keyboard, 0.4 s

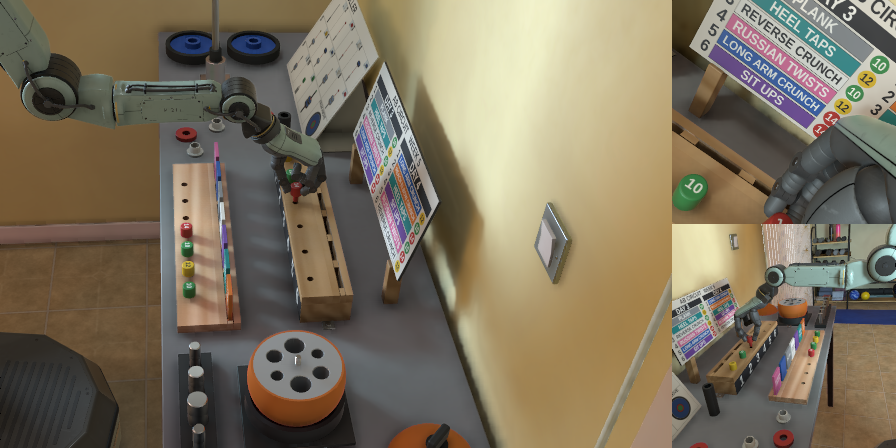R 14 1138 1503, 2 100 2, 99 -3 14, 16, tips 19 36 148, 30 71 150, 7 71 150, -14 52 67. Base. Camera 1254, 5 63 77, 100 -8 0

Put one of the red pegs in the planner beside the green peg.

> f17 x15
